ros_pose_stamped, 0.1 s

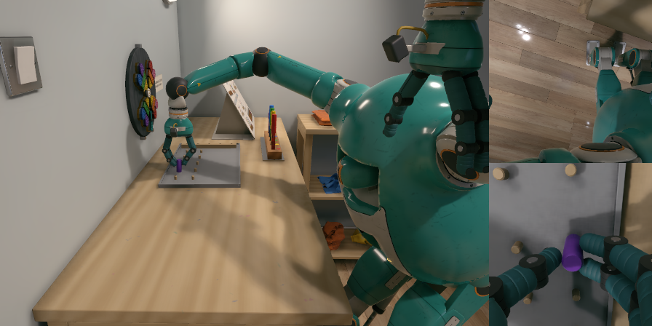R 520 -447 47, 4 -2 -100, 97 -23 4, 13, tips 0 -16 146, 12 16 147, -12 14 147. L 242 285 310, 0 0 -100, 0 -100 0, 126, tips 0 75 145, 12 -74 147, -12 -74 147. Base. Camera 580 645 441, -23 -91 -35, -97 25 0
right_pose: {position: {x: 0.5201, y: -0.4469, z: 0.0474}, orientation: {x: 0.784, y: 0.621, z: 0.009, w: 0.018}}
right_gripper: {position: 0.0134}
right_thumb: {thumb_x: 0.0000, thumb_y: -0.0158, thumb_z: 0.1455}
right_index: {index_x: 0.0115, index_y: 0.0155, index_z: 0.1468}
right_middle: {middle_x: -0.0115, middle_y: 0.0140, middle_z: 0.1471}
left_pose: {position: {x: 0.2423, y: 0.2850, z: 0.3098}, orientation: {x: 1.000, y: 0.000, z: 0.000, w: 0.000}}
left_gripper: {position: 0.1261}
left_thumb: {thumb_x: 0.0000, thumb_y: 0.0751, thumb_z: 0.1454}
left_index: {index_x: 0.0115, index_y: -0.0740, index_z: 0.1466}
left_middle: {middle_x: -0.0115, middle_y: -0.0740, middle_z: 0.1466}
base: {forward: 0.0000, left: 0.0000, turn_left: 0.000}

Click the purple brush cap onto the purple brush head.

right_gripper: {position: 0.0040}
right_thumb: {thumb_x: 0.0000, thumb_y: -0.0108, thumb_z: 0.1455}
right_index: {index_x: 0.0115, index_y: 0.0105, index_z: 0.1468}
right_middle: {middle_x: -0.0115, middle_y: 0.0080, middle_z: 0.1471}
base: {forward: -0.0001, left: -0.0001, turn_left: 0.000}
